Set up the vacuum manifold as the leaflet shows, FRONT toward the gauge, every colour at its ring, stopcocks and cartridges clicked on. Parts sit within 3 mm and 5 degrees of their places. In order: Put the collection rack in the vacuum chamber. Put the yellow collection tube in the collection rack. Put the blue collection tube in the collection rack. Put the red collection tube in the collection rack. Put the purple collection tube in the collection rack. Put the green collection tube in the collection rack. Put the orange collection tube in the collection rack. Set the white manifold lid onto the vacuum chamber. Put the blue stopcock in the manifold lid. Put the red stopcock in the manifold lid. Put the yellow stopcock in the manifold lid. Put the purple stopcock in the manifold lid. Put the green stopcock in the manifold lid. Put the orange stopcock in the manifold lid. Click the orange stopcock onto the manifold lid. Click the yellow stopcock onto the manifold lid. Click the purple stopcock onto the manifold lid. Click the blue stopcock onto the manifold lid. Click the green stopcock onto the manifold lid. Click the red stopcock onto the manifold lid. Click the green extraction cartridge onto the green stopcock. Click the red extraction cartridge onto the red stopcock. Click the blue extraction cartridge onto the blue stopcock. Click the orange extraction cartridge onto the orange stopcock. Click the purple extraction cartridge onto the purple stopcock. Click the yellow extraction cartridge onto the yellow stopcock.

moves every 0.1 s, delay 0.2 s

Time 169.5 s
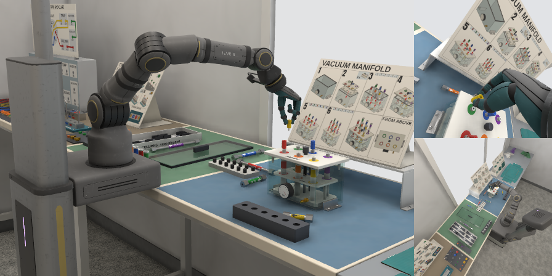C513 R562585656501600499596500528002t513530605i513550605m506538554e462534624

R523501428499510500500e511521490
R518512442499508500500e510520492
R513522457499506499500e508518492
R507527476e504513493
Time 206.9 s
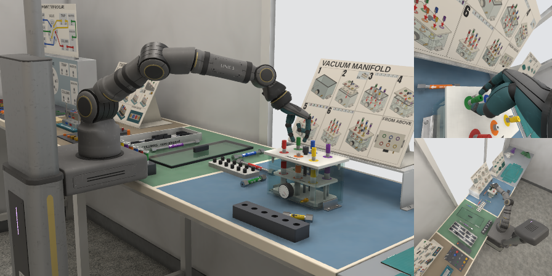C513 R566598656502600501599498487012t512522604i512556605m505537558e461540651

R500479502t500498500i500501500m500500502
R497470509500499500500
R494468520500498500500
R487475538500495500500
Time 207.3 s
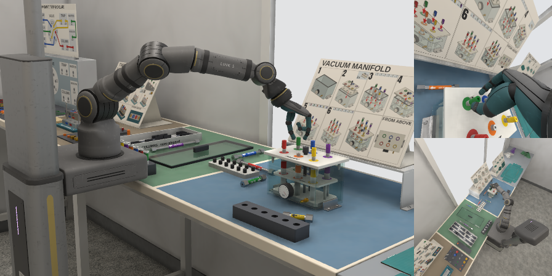C513 R566594656502600500599498487012t513522604i512557605m506536562e461539652

R481485555500493500500e488480512
R475496568500491501500e487479514
R471504574500491501500e488480517
R468508576500490501500
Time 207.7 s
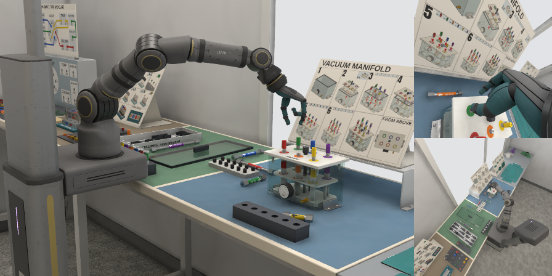C513 R562586670503600501600497493014t513521604i512558605m506537562e457532656

R466509576500489500500
R464509575500489500500
R463509575500489501500e492487523
R461509574500489501500e493490522
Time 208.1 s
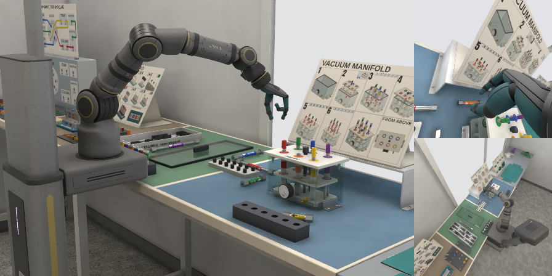C513 R552589696502600500600498505014t513521604i512558605m506537562e453525664

R459509573500489501500e494491522
R457509571500489500500e494492523
R455509570500489501500
R453509569500489501500
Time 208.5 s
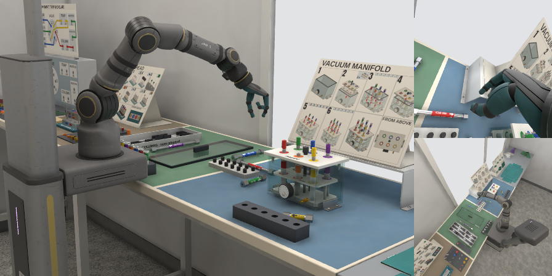C513 R539592721502600500598498518014t513521604i512558605m506537562e451522672

R452509568501489501500
R450509566500489500500e498499524
R448509565500489500500e500501524
R446509563500489500500e501503525
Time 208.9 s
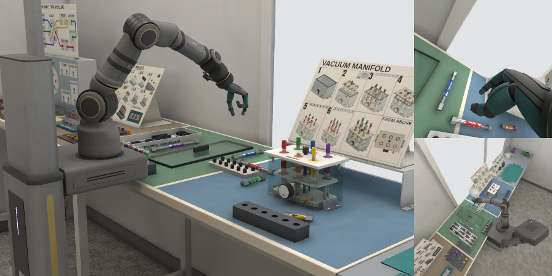C513 R523595746501600501595499531014t513521604i512558605m506537562e450520681

R445509562501489501500e501504527
R443509560500489501500e501505528
R442508559500489500500e501507530
R440509557500489500500e501509531
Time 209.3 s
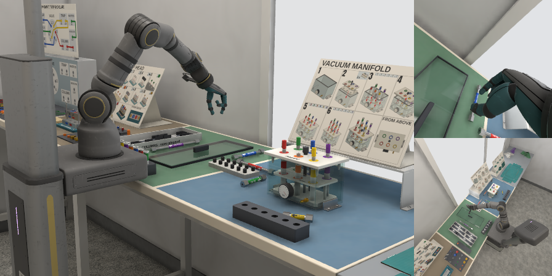C513 R505598768501600501590499543014t513521604i512558605m506537562e450522690

R438509555501489500500e500511533
R437509553500489501500e499513535
R435509552500489501500e497515537
R434509550500490500500e494517538
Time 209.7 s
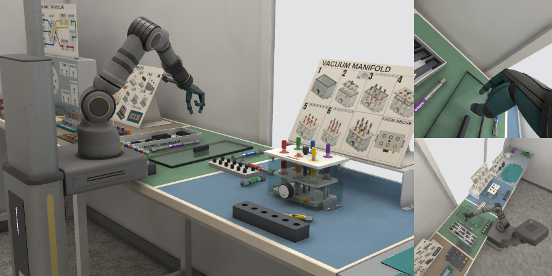C513 R485602788501600500584499554014t513521604i512558605m506537562e451525701

R433509549500490500500
R432508547500490500500
R431508545501489501500
R430509543501489501500
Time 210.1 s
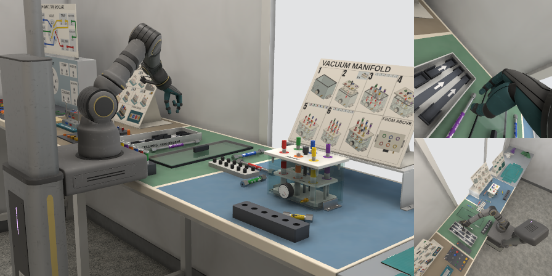C513 R462605806501600500577500564014t513521604i512558605m506537562e448532715

R429509541501489500500e476526539
R430512539500490500500e472530539
R432516535500491500500e469532536
R445525527500492500500
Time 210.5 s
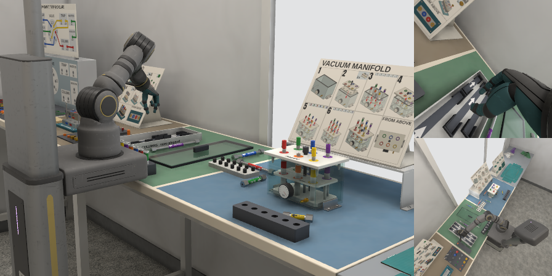C513 R438608822500600500568500573014t513521604i512558605m506537562e440540729

R460532519501494500500
R479533510
R491528505
R498517501
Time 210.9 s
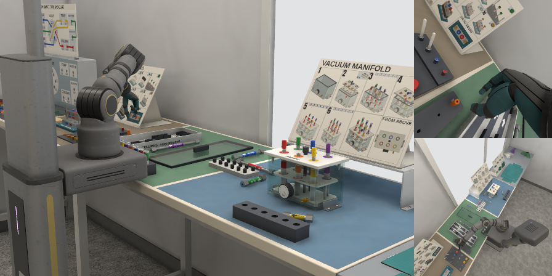C513 R420617832500600500561500579014t513521604i512558605m506537562e432550738

hold
hold
hold
hold
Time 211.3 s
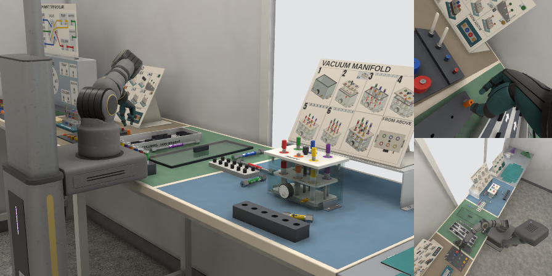C513 R419623832500600500561500579014t513521604i512558605m506537562e431552739

hold
hold
R501499498
hold
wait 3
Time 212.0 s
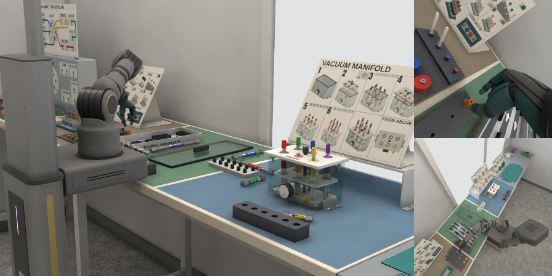C513 R419623832500600500561500579014t513521604i512558605m506537562e431552739

R501507499
R501515499
R501521499
R500521500
R501514500
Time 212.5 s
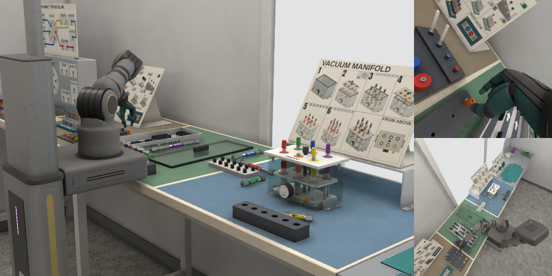C513 R419626832500600500561500579014t513521604i512558605m506537562e431553740

hold
R501501499
Rt500502500i500497500
Rt500504500i500494500
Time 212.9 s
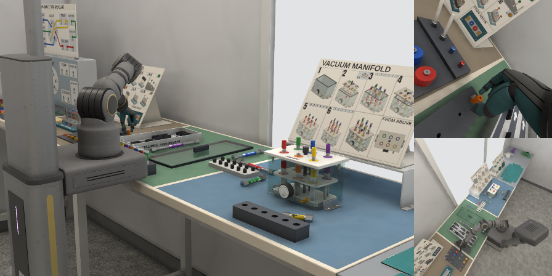C513 R419631832500600500561500579014t513521604i512558605m506537562e431555740

Rt500504500
Rt500504500i501494500
Rt500503500i501494500
Rt500503500i501494500
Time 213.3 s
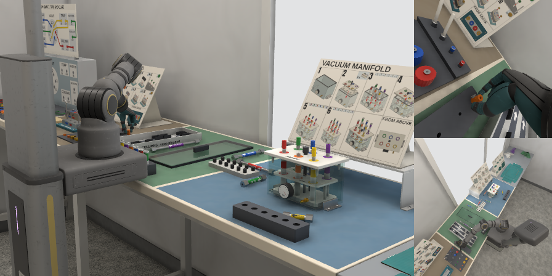C513 R419631832500600500561500579008t513524604i513552606m506537562e431555740

Rt500503501i501494500
Rt500501500i500497499
Rt501505498i501493497m500500499
Rt501507498i501493497m500500497
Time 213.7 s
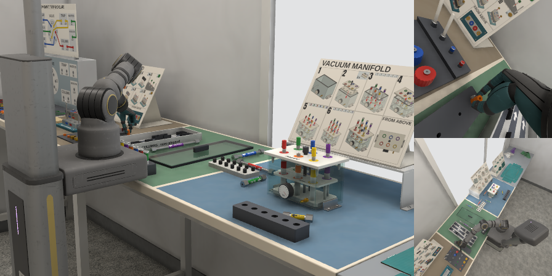C513 R419630832500600500561500579004t513526605i514548607m506537562e431555740

R501499499t501509498i502492498
R501491499i501492498m500500497
R501483499m500500497
R500479499i501491497
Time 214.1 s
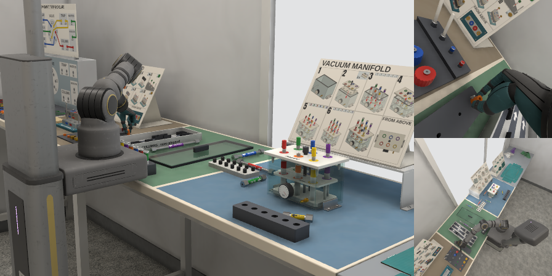C513 R419630832500600500561500579003t513527604i514548606m506537559e431555740

R500480499
R500486500m500500498
hold
hold
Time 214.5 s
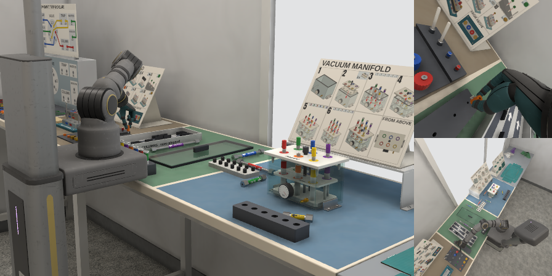C513 R419624832500600500561500579002t513527605i514547606m506537557e431552739

hold
R501499499
hold
R501494499
R502485498e504496497
R507473494500501500500
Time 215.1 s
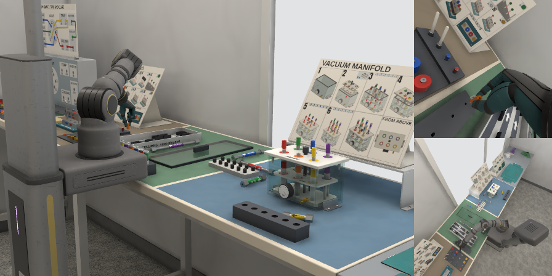C513 R419623832500600500561500579003t513527605i514547606m506537555e431551739

R515463486500503500500
R527460474500506500500
R538463462500510501500
R548471453500512501500e524460460
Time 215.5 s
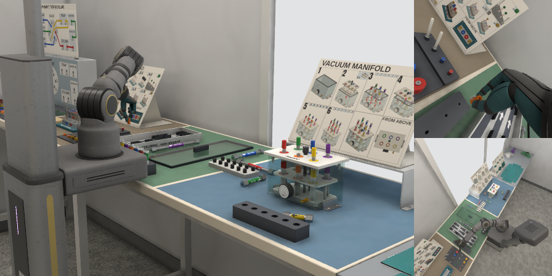C513 R422614829500600501563499578003t513527605i514547606m506537555e435544734

R553479447499513500500e523462455
R557485444499514500500e518465453
R557488443499514500500e511467452
R558489443499515500500e505470452
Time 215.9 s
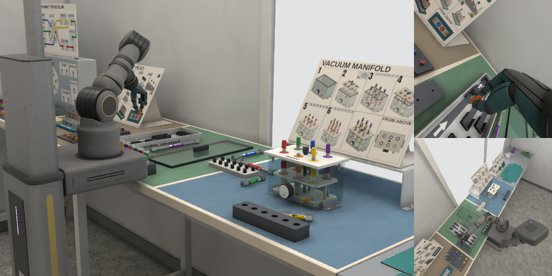C513 R437604813500600501572499569003t513527605i514547606m506537555e442531719

R558489443499515500500e499472453
R558489443499515500500e493475455
R558489443500514500500e487477457
R558489443500514500500e483481461
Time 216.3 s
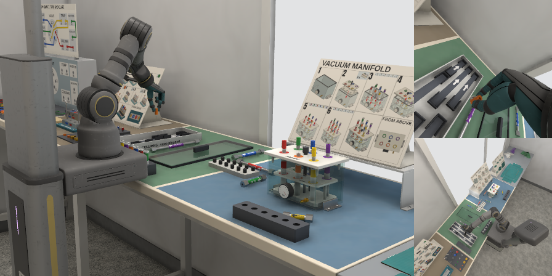C513 R456600794500600501583500556003t513527605i514547606m506537555e442521703

R557489443500514501500
R557489443499515501500
R557489444499515500500
R557489444499514500500
